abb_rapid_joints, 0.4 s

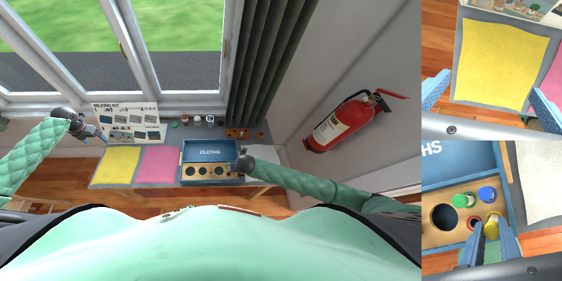R joints 14 48 -64 133 18 -88 70, 422 -150 127, 26 0 -97, 1 -100 0, 19. L joints -10 60 5 104 60 -90 10, 563 665 212, 0 0 -100, 0 -100 0, 110. Torso joints 886. Base. Head 0 57. Camera 127 3 901, 54 0 -84, 0 -100 0
T_ROB_R: MoveAbsJ [14.5,47.6,-63.7,132.9,18.4,-88.0,70.5], vmax, fine, tool0;
T_ROB_R: g_MoveTo 19.2;
T_ROB_L: MoveAbsJ [-10.1,60.3,4.5,103.6,60.0,-90.5,9.6], vmax, fine, tool0;
T_ROB_L: g_MoveTo 110.0;
Set_torso [886.0];
Set_base [0.0,0.0,0.0];
Set_head [-0.1,57.2];

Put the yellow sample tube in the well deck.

T_ROB_R: MoveAbsJ [14.0,47.5,-63.9,131.9,17.8,-87.0,70.3], vmax, fine, tool0;
T_ROB_R: g_MoveTo 13.3;
Set_base [0.0,-0.1,0.0];
Set_head [0.0,57.2];
